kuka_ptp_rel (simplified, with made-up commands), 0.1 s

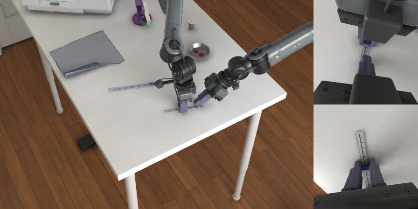R joints 29 -6 -40 46 -37 -67 -66, 466 18 12, 1 1 -100, -65 -76 -1, 21. L joints -3 21 -40 86 -9 -25 15, 416 57 20, 53 -44 -72, -64 -77 0, 0. Torso joints 786. Base. Camera 1391 640 1363, -50 -40 -77, -61 79 -2

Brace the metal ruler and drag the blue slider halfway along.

R: PTP_REL {A1 0.39, A2 -0.38, A3 0.27, A4 -0.89, A5 -0.25, A6 -0.23, A7 -0.28}
R: GRIP(35.7)
L: GRIP(0.5)
